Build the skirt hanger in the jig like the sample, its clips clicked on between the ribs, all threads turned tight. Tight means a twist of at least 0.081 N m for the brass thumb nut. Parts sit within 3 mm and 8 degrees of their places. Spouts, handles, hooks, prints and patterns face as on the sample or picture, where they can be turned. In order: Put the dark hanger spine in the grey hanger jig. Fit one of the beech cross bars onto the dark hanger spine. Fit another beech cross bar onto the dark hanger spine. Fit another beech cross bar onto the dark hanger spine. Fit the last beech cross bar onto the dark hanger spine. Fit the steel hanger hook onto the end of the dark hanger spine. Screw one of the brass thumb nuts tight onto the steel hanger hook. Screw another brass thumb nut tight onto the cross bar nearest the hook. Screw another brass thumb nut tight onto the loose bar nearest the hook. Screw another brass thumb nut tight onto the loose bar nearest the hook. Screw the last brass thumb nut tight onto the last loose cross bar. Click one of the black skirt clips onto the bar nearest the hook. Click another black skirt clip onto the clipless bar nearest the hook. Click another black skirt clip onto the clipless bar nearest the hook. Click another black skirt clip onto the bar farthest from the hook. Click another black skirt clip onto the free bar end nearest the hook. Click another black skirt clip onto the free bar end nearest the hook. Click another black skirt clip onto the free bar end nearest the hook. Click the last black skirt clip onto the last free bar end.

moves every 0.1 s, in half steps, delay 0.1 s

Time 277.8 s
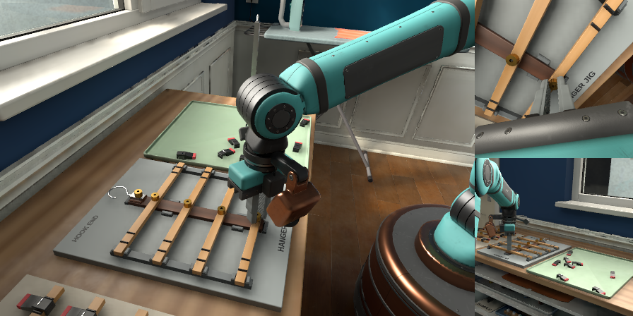C533 R514607362500600500590500544013

R502496500500632500500
R502496500498634500500
R502496502498634500500
R503496501498634501500
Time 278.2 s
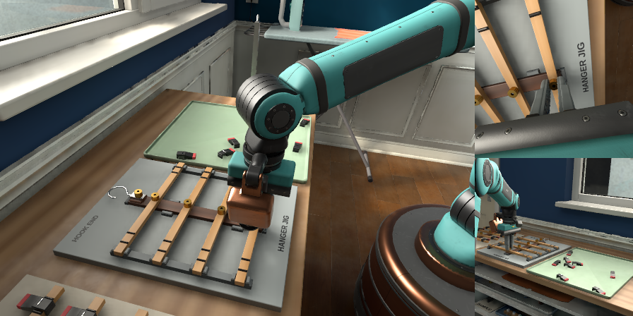C533 R514607362500600500593500464013

R501496502500634500500
R501496501500634500500
R502496501500634500500
R502496501499632502500
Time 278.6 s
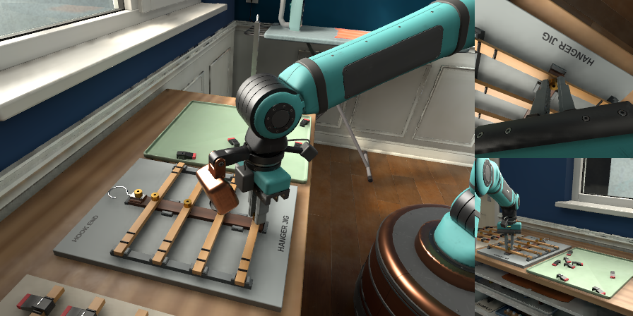C533 R514607362500600500525500403013

R502498500500632502500
R502496502500634500500
R502496501500634500500
R501496502500634500500
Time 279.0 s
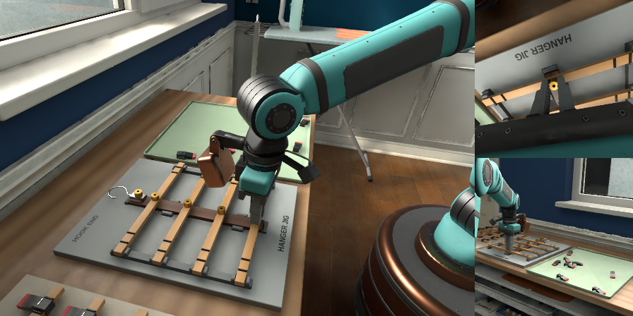C533 R514607362500600500455500411013

R501496502500634500500
R502496501500634500500
R502496501500632500500
R502496501500632500500
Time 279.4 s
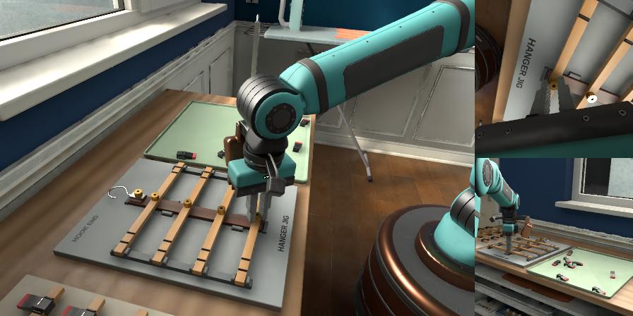C533 R514607362500600500404500474013

R502496500500634500500
R502496502498634500500
R503496501498634501500
R501496502498608501500
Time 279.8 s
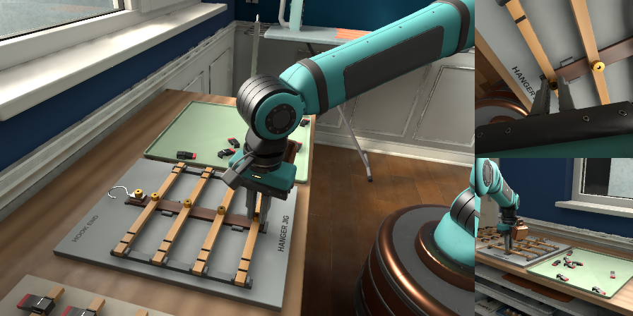C533 R514607362500600500415500553013

R501496501500564500500
hold
R502496501500506500500
hold
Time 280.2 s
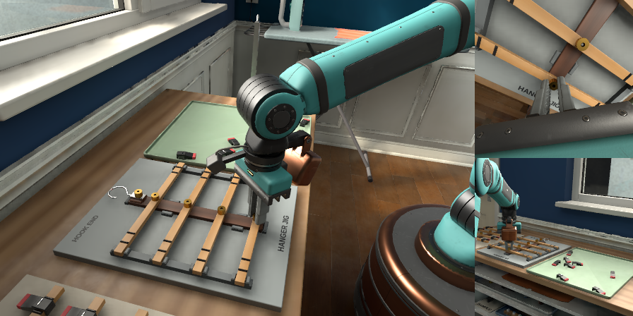C533 R514607362500600500450500587013

hold
R502496501500502500510
R502496501500496500509
R502498501500456500500
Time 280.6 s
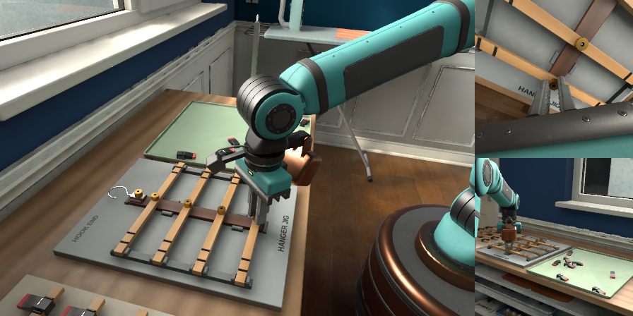C533 R514607362500600500451500587023

R502498501500410500500
R502498501500380500500
R503496503500370500500
R502496503500366500500
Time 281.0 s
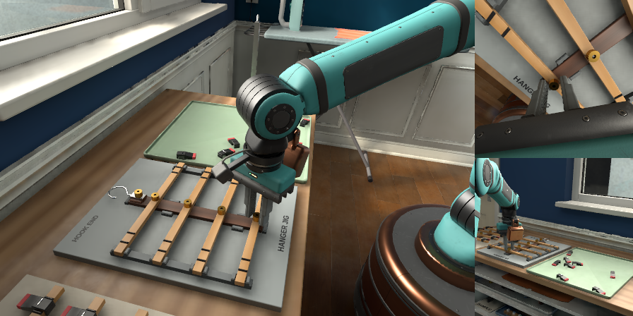C533 R514607362500600500419500558022

R503496501500366500500
R502496502500366502500
R502498500500366502500
R502496502500366502500
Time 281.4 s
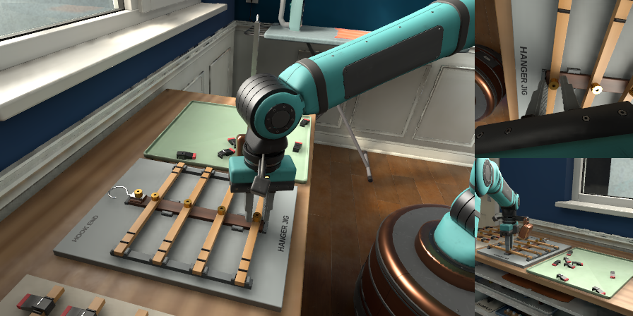C533 R514607362500600500402500479022

R502498501500366500500
R502498501500366500500
R501498501500366500500
R501496502500366500500
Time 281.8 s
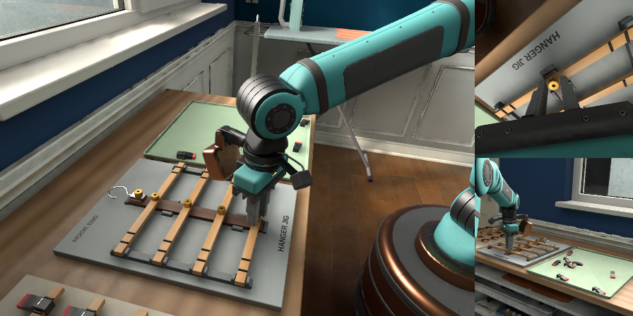C533 R514607362500600500450500414022

R503496501500368500500
R502496502500368500500
R502496502500366500500
R501496503500366500500
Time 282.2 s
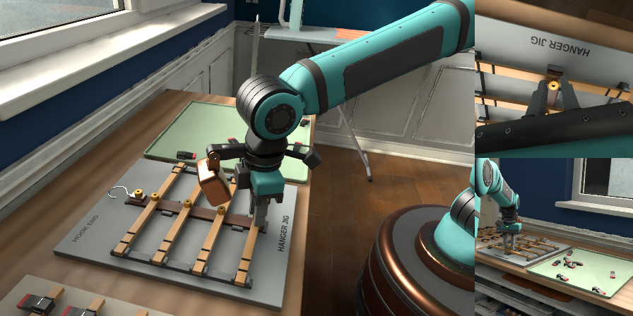C533 R514607362500600500530500405022

R502498501500366500500
R501498501499366501500
R501498502498366501500
R503496503500366500500
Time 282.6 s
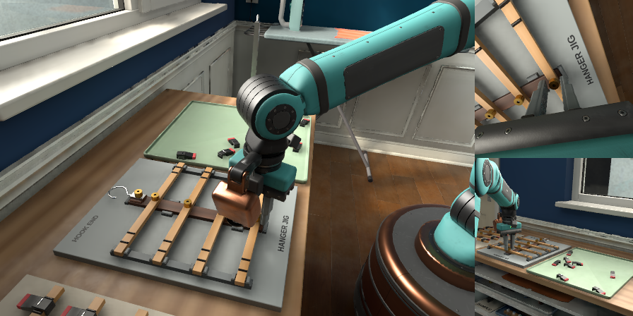C533 R514607362499600500591501458022

R502496502500368500500
R502496500500366500500
R502498500500366500500
R502498501501366498500
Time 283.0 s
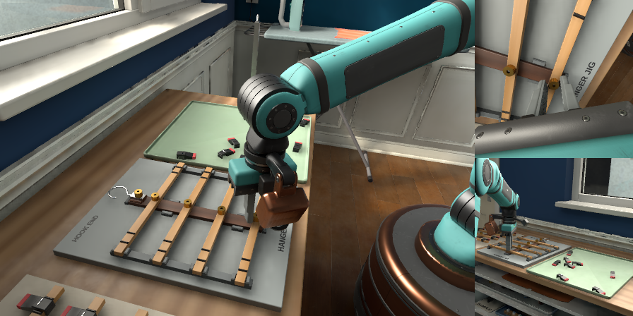C533 R514607362499600500592501539022

R502498501501368498500
R501496501500366500500
R501496502501374502500
R503496501501412502500
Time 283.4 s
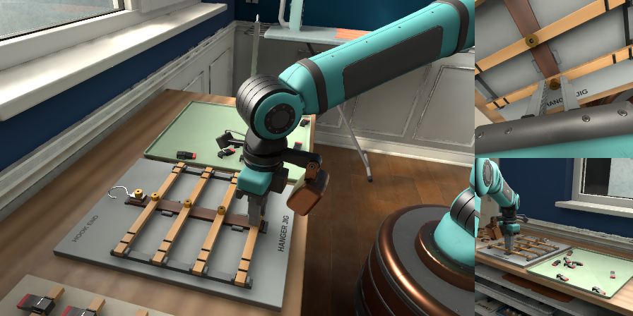C533 R514607362500600500533500594022

hold
R502498502500488500500
hold
hold
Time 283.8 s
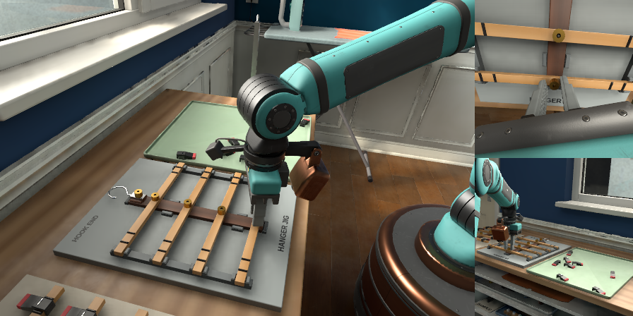C533 R514607362499600500495500600022

R502496502500500500488
hold
hold
hold
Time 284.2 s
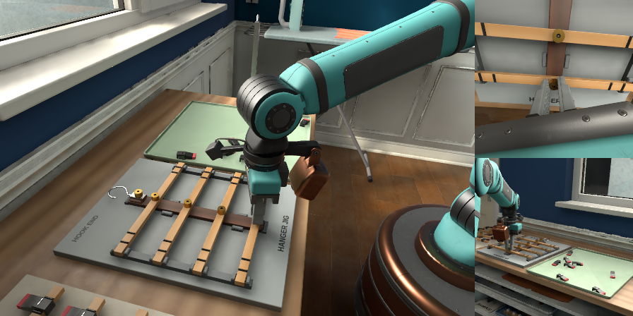C533 R514607362500600500494500600014

R502496500500508500500
R502496500500546500495
R502496500500590500500
R502496502500622500500
R502496502500632500500
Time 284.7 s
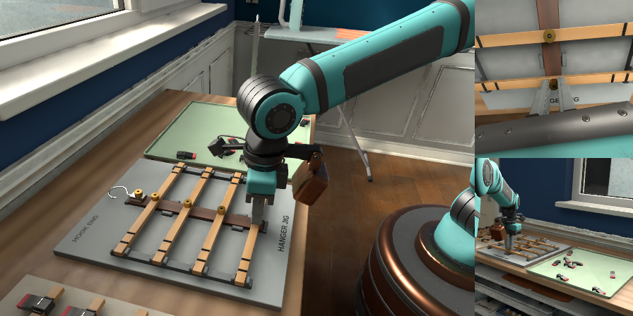C533 R514607362500600500519500598014

R503496501500634500500
R503498501500632500500
R501498501500632500500
R502496501500634500500
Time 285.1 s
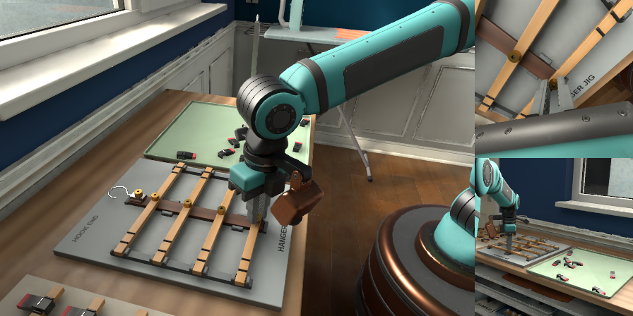C533 R514607362500600500590500544014

R502496501498634499500
R502496500498634500500
R502498500498634500500
R502498499498634501500
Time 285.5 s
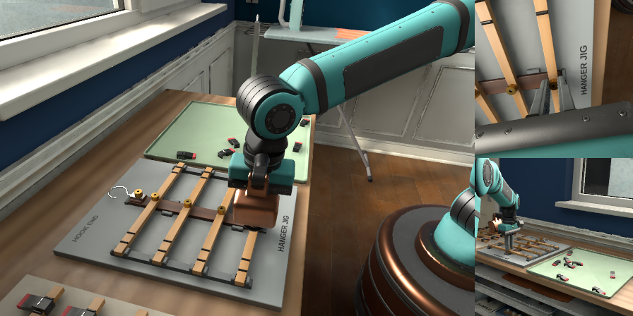C533 R514607362500600500596500472014

R501498502498632501500
R501496502498632501500
R502496501500634500500
R502496501500634500500
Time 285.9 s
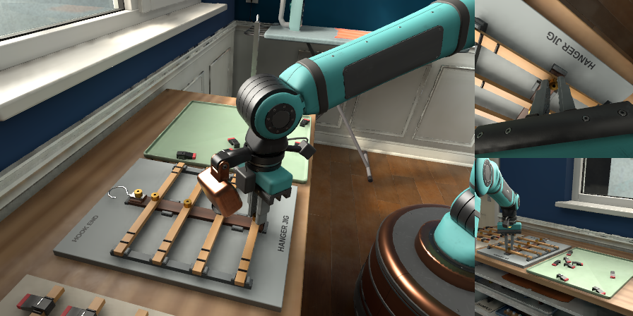C533 R514607362500600500545500410014

R502496501500634500500
R502498500500634500500
R502498502500634500500
R501496502500634500500
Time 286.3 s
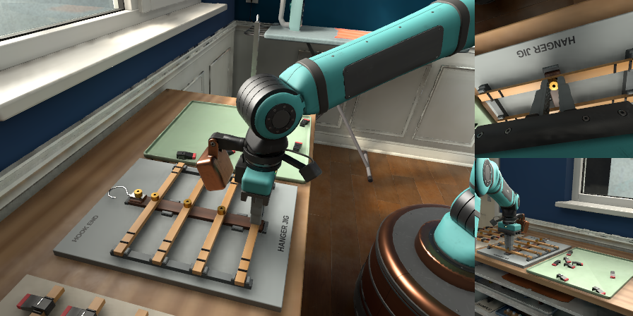C533 R514607362500600500463500407014

R501496502500632500500
R501496501500632500500
R502496501500634500500
R502496501500634500500
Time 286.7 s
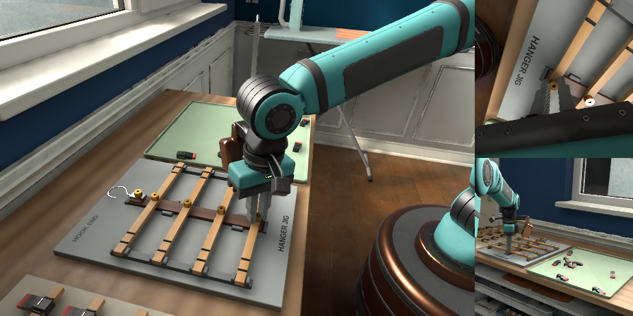C533 R514607362500600500407500464014

R502496500500634500500
R502496502500634500500
R502496501500634500500
R501496502500626500500
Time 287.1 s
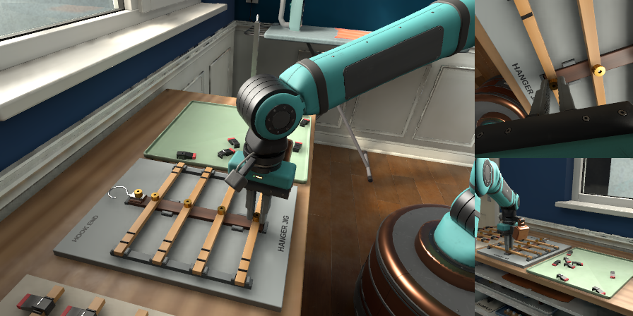C533 R514607362500600500416500554014

R501496502500586500500
R502496501500542500500
hold
hold
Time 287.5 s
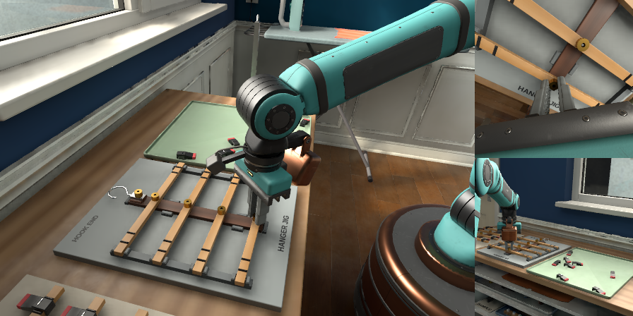C533 R514607362500600500451500587014

hold
R502496501500502500510
R502496501500496500508
R502498501500458500500
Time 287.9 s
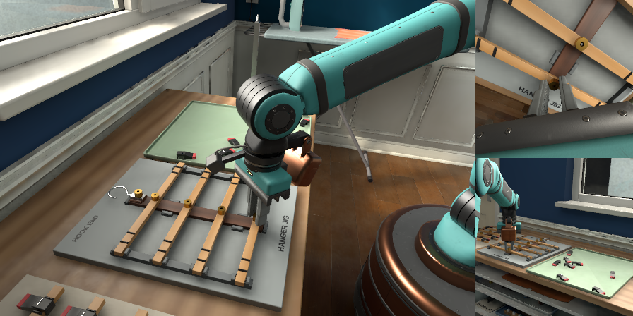C533 R514607362500600500452500588024

R502498501499412502500
R503498502499380502500
R503496503500368500500
R502496503500366500500
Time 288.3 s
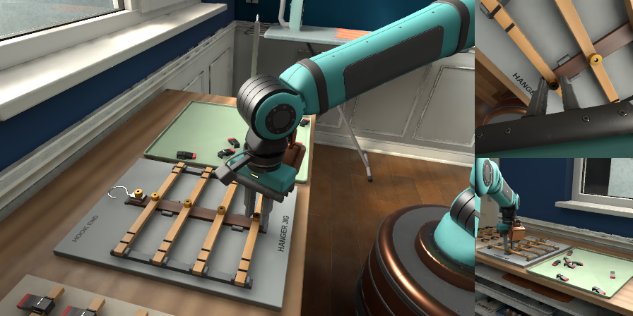C533 R514607362500600500414500551022

R501498502500366500500
R502498502500366502500
R502496500500366502500
R502496500500366502500
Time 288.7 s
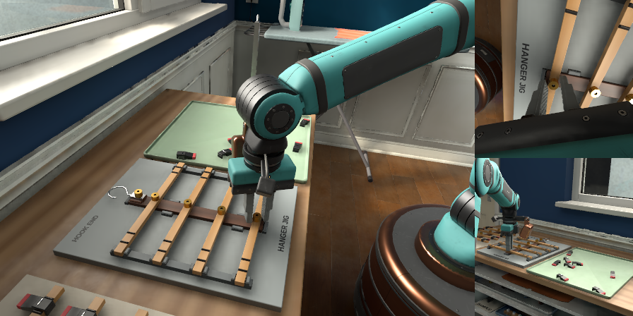C533 R514607362500600500405500470022

R502496501500366500500
R502498501500366500500
R501498501501366501500
R501496502501366502500
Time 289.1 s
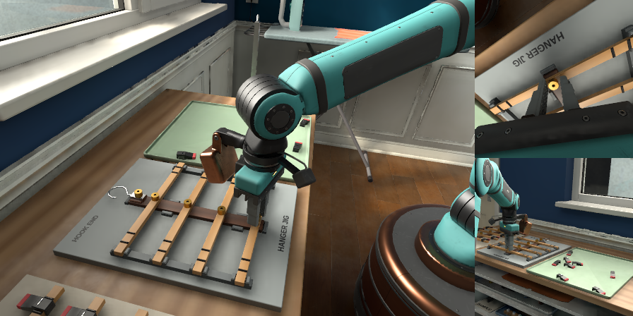C533 R514607362500600500468500405022

R503496501500368500500
R502496502500368500500
R502498502500366500500
R501496502500366500500
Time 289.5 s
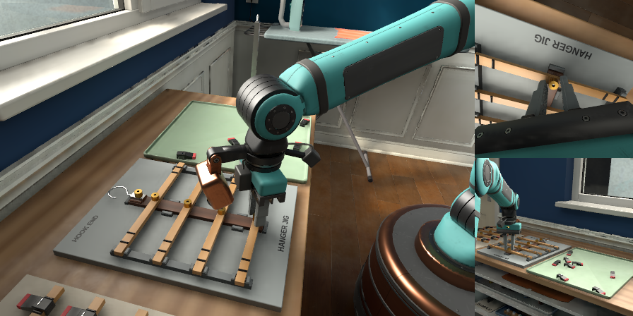C533 R514607362500600501539501408022

R504496502500366500500
R502496501500366500500
R501498502500366500500
R501498502500366500500
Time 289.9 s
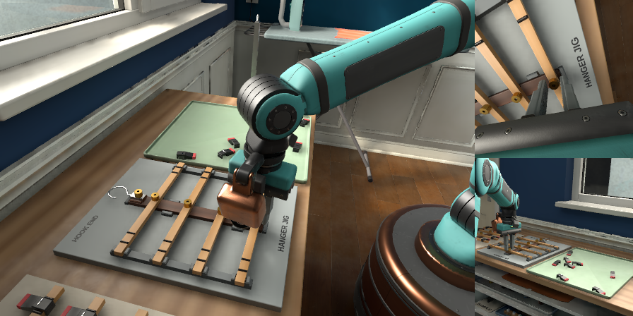C533 R514607362499600501597501477022

R502498501500368498500
R502496502500368498500
R502496502500366500500
R502498501500366500500
